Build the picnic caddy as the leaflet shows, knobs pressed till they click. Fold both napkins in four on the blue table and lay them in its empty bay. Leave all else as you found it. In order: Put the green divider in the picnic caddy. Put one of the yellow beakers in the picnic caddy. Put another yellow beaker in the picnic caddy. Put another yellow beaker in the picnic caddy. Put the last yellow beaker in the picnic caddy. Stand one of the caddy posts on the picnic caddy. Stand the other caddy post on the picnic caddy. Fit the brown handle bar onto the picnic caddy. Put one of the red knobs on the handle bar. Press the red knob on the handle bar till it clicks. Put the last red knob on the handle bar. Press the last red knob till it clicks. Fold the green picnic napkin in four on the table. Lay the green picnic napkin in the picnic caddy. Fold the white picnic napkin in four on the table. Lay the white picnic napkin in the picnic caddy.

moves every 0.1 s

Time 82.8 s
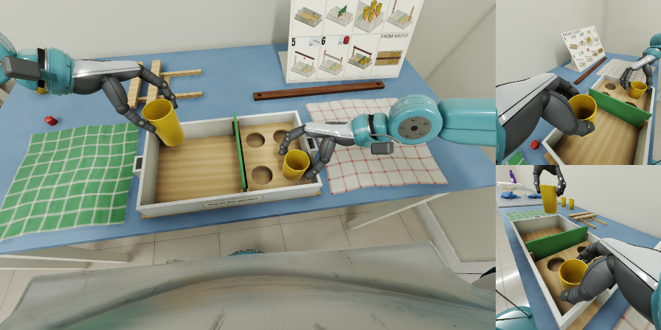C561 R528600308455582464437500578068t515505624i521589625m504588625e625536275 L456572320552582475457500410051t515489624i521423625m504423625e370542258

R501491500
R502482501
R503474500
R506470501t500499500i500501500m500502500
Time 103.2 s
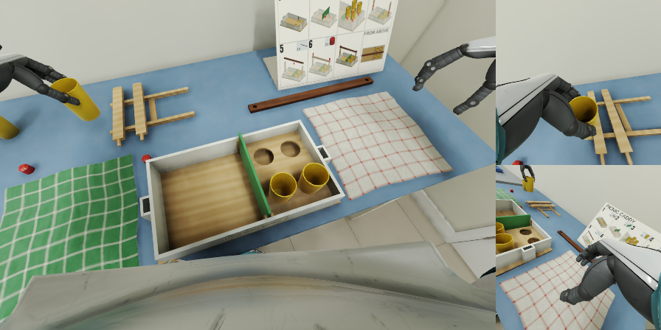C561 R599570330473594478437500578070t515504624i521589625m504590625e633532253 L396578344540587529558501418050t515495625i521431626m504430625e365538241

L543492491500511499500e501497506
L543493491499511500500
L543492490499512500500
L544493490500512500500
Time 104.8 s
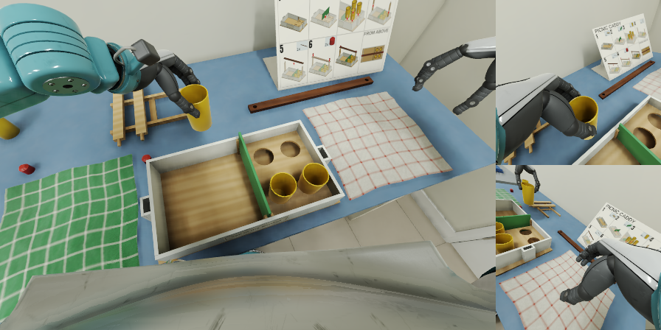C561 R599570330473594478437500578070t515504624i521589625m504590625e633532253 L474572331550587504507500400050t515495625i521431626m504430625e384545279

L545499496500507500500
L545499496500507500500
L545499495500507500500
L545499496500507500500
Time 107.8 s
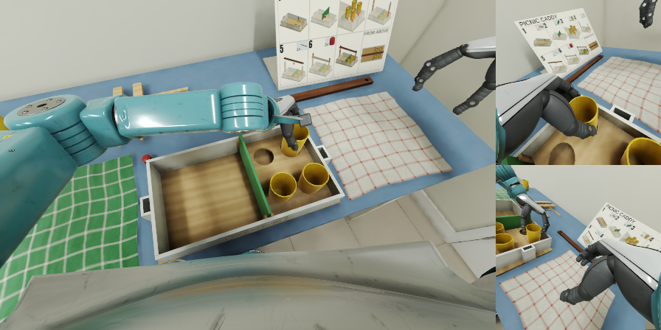C561 R599570330473594478437500578070t515504624i521589625m504590625e633532253 L529596327549587490482500402050t515495625i521431626m504430625e428560299

L500505500
L500505500
L500505500
L500505500
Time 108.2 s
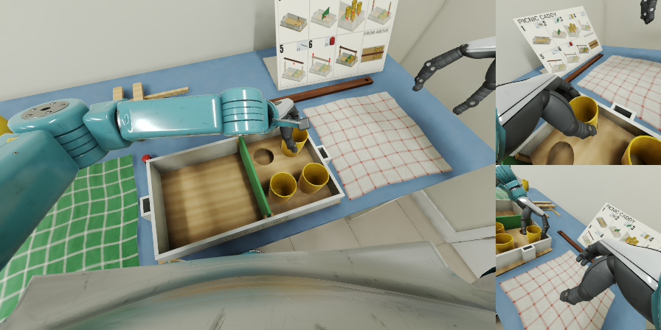C561 R599570330473594478437500578070t515504624i521589625m504590625e633532253 L529598327549587491482500402050t515495625i521431626m504430625e428561298

L500505500e500499500
L500506500
L499505500
L499505500
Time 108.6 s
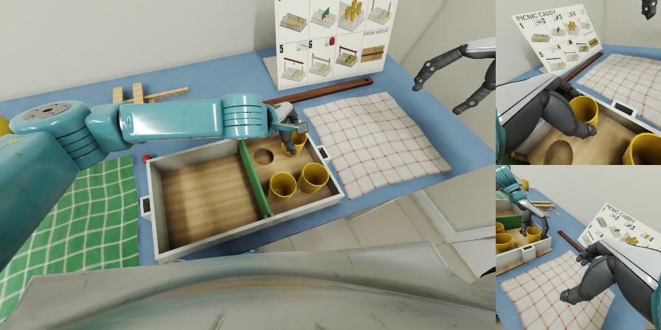C561 R599571330473594478437500578070t515504624i521589625m504590625e633532253 L529601327549587491482500402050t515495625i521431626m504430625e427562298

L500505500t499490500
L500500500
hold
hold
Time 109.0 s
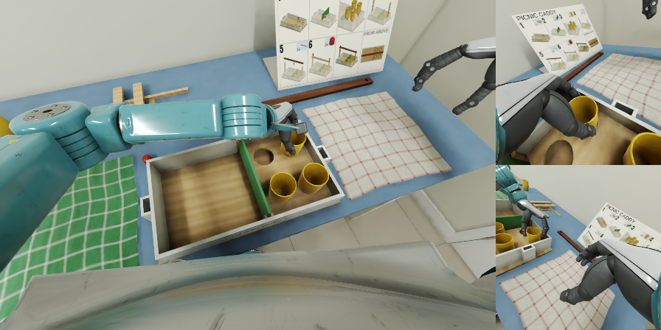C561 R599571330473594478437500578070t515504624i521589625m504590625e633532253 L529601327549587491482500402050t514495624i521431626m504430624e427562298

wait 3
Lt501492500i500506498
L501500500t500497500i500502499m500501500
Lt500501500i500499500m500499500
Lt500501500i500499500
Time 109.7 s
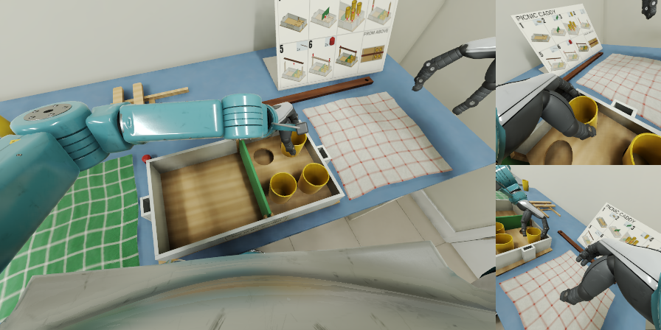C561 R599571330473594478437500578070t515504624i521589625m504590625e633532253 L529601327549587491482500402052t514496624i521430626m504429625e428562298

Lt500502500i500498500m500498500
Lt500502500i500498500m500497500
Lt500505500i500494500m500493500
Lt501509500i500485500m500479500
Lt501506500i500482500m500477500
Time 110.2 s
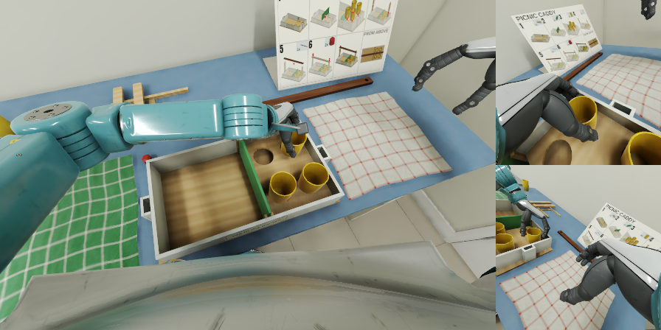C561 R599571330473594478437500578070t515504624i521589625m504590625e633532253 L529600327549587491481500402070t514503624i521419626m504419625e428562298

Lt501501500m500477499
Lt500497500m500483499
Lt500495500
Lt500495500m499490500
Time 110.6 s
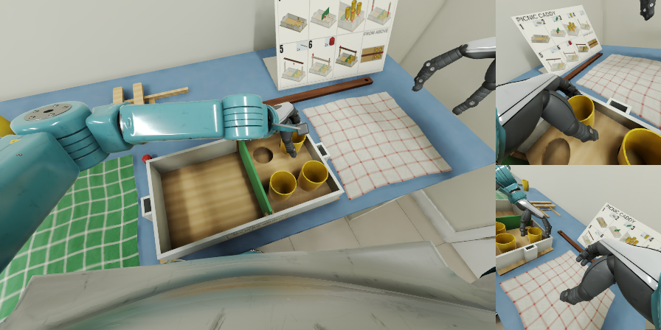C561 R599571330473594478437500578070t515504624i521589625m504590625e633532253 L529600327549587491481500402079t515501624i521409626m505405624e428562298

Lt500495500m499493500
Lm498495501
Lm498497501
Lm498499501
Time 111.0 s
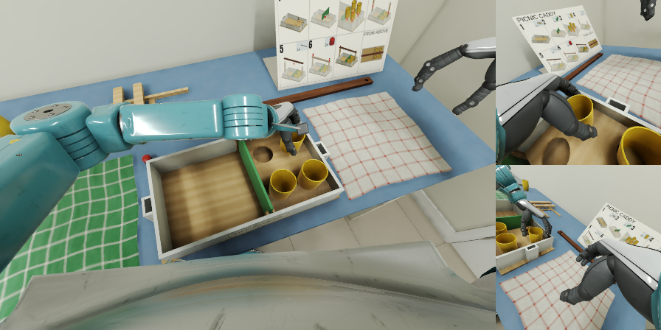C561 R599571330473594478437500578070t515504624i521589625m504590625e633532253 L529600327549587491481500402076t515497624i521409626m504402625e428562298

Lm499501501
L499496501m499503500
L498486500m499503500
L497473500m500505500
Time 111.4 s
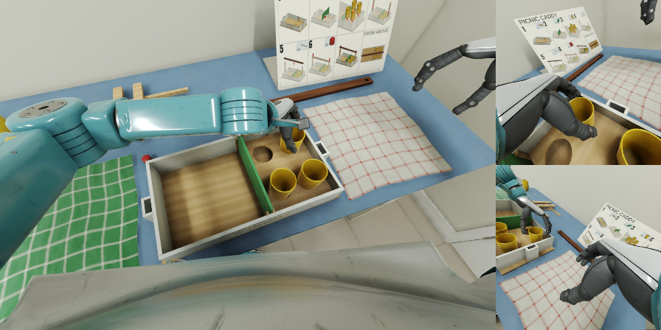C561 R599571330473594478437500578070t515504624i521589625m504590625e633532253 L528596327549587491482500402075t515497624i521409626m503405625e427561299

L495463500499500500500t500502500i500498500m501502500
L486464500499498500500t500504500i500496500m501500500e489478505
L474472500500495500500e479481501
L464481501500493500500
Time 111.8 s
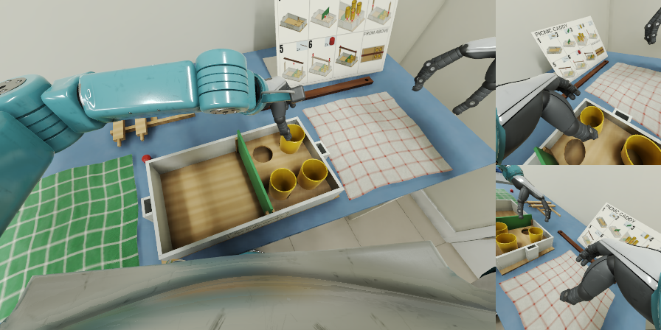C561 R599571330473594478437500578070t515504624i521589625m504590625e633532253 L520582327550587493487500401079t515500624i521406626m504406625e422552300

L459489501500491500500
L458495501500491500500
L458496500499491500500
L457496500499491500500e466495484
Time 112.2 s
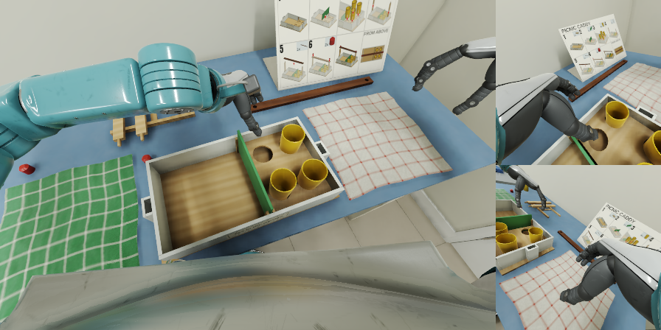C561 R599571330473594478437500578070t515504624i521589625m504590625e633532253 L502579327551586499500499400080t515501624i521406626m504406625e408552295

L457496501500491500500e466493483
L457495501500491500500
L457495501500491500500
L458495501500491500500
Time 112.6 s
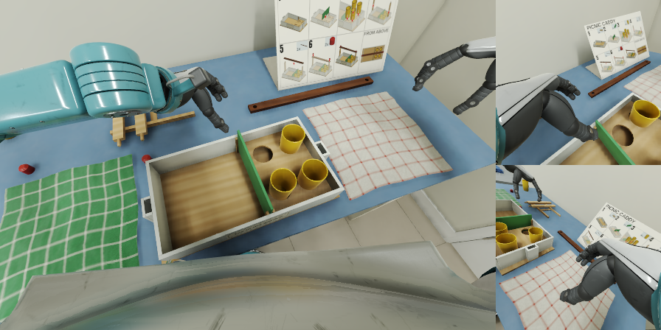C561 R599570330473594478437500578070t515504624i521589625m504590625e633532253 L483577328551586507514500401080t515501624i521406626m504406625e393549287

L458496500500492500500
L457496500500492501500e470491472
L457495501500491500500e473490471
L458495501500491500500e475490470
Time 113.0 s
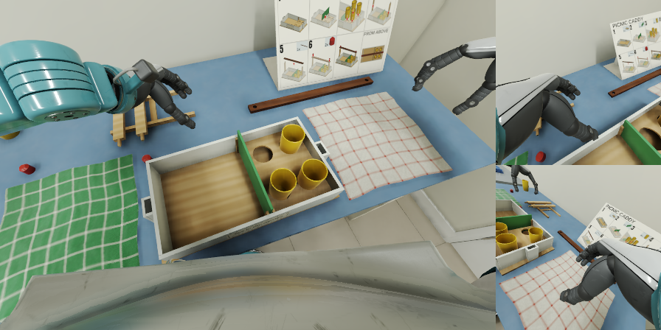C561 R599571330473594478437500578070t515504624i521589625m504590625e633532253 L464575329549586514527500404080t515501624i521406626m504406625e380546275

L458496501500491500500
L457495501500491500500
L457496500500491500500
L458496501500491500500
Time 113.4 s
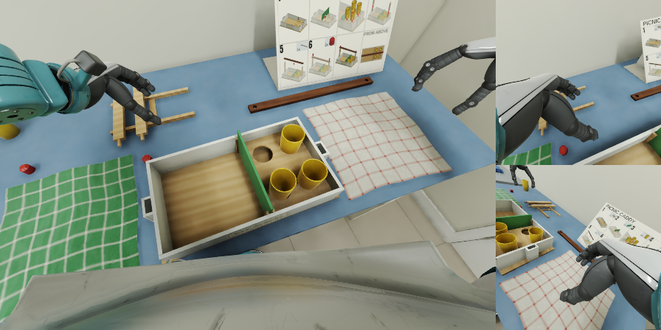C561 R599571330473594478437500578070t515504624i521589625m504590625e633532253 L446573329547586520540500408080t515501624i521406626m504406625e371543261

L458495501500491500500
L457496501500491500500
L457498502500491500500
L457500503500491500500
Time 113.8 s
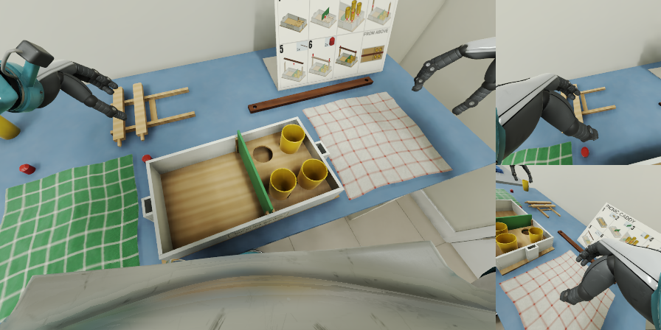C561 R599571330473594478437500578070t515504624i521589625m504590625e633532253 L427572330544586526552500414080t515501624i521406626m504406625e366539247

L458502504500492500500
L458505504500492500500
L458507505500492500500
L458507505500492500500
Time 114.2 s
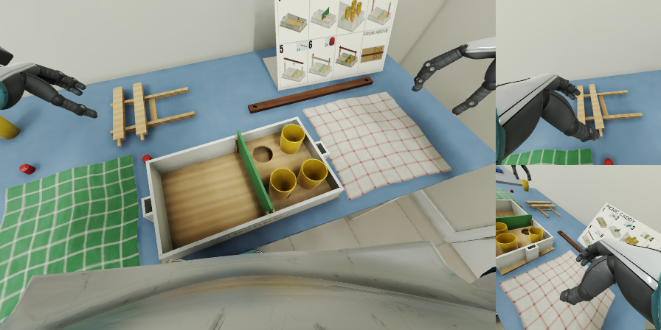C561 R599571330473594478437500578070t515504624i521589625m504590625e633532253 L408574332541585532561499421080t515501624i521406626m504406625e364536237

L458507505500492500500
L458506505500491500500
L458506505500491500500
L458506505500492501500
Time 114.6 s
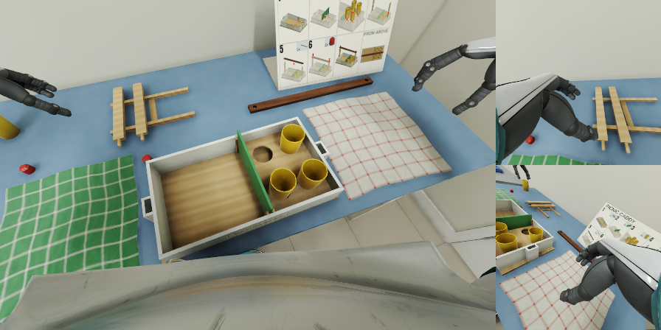C561 R599571330473594478437500578070t515504624i521589625m504590625e633532253 L390577335537585536571499429080t515501624i521406626m504406625e364534231

L458506505500492501500
L458507505501492500500
L458507505501492500500
L458506505500492500500
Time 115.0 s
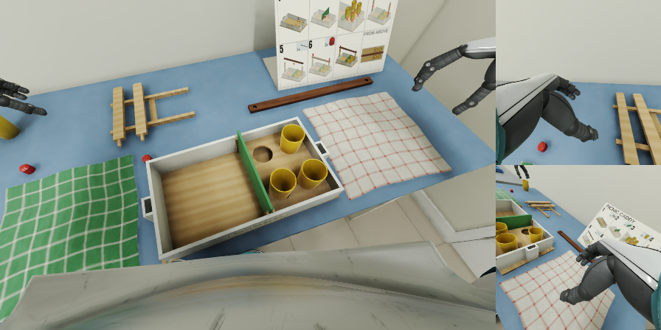C561 R599571330473594478437500578070t515504624i521589625m504590625e633532253 L371580337533585541579500438080t515501624i521406626m504406625e364534230

L459506505500492500500
L459506505500492500500
L458506505500492500500
L458506505500491500500
